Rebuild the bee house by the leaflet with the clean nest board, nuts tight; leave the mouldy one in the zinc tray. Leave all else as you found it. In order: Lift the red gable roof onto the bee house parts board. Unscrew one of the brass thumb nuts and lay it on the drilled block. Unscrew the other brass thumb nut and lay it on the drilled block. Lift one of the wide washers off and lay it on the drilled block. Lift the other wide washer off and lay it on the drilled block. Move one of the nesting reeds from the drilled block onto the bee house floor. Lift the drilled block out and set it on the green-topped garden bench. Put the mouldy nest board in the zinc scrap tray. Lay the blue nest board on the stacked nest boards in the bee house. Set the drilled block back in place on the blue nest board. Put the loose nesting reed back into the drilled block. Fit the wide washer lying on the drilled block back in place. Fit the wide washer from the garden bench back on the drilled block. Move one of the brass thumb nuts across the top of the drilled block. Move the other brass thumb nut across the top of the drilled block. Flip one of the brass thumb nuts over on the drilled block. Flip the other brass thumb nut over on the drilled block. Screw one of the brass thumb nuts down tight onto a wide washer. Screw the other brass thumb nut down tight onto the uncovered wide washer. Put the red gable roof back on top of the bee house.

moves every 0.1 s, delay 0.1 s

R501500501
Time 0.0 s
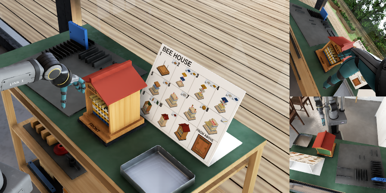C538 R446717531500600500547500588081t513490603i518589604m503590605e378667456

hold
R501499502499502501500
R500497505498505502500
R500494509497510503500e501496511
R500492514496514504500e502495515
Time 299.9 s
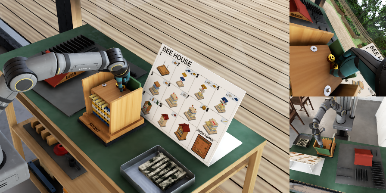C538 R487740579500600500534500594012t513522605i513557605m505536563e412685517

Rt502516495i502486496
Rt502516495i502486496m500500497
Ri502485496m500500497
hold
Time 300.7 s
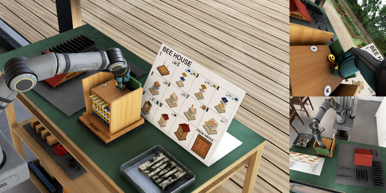C538 R487740579500600500534500594009t513525604i513556605m505536556e412685517

R497494497m500501498
R493489492
R485489482
R478494474e477481481
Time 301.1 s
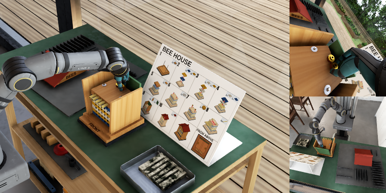C538 R486739578500600500534500594011t513524604i513556605m505537554e411684516

R474498468
R473500468t501509498i501492498
R478501474t501510497i501490498
R484504481t501512497i502489497
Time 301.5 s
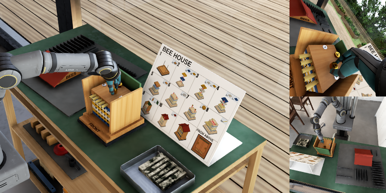C538 R478737568501600500534500594011t513524604i513556605m505537553e402677510

R492507489t501513496i502487496m500501499
R497508495t500508498i501492498
R499506499t500506499i500494499
R500503500t500504499i500496499
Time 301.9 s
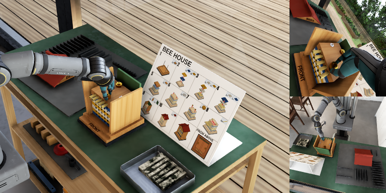C538 R473739563500600500534500594010t513524604i513556605m505538553e397674508

Rt500502500i500498500
Rt500500499i501500500
Rt500499500i501501500
Rt500498500i500501500
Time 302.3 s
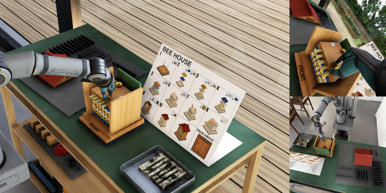C538 R473740563500600500534500594012t513523605i512557605m505538553e397674508

Rt500498500i500502500
Rt500496500i500503500
Rt500496500m500499501
Rt500496500m500499505
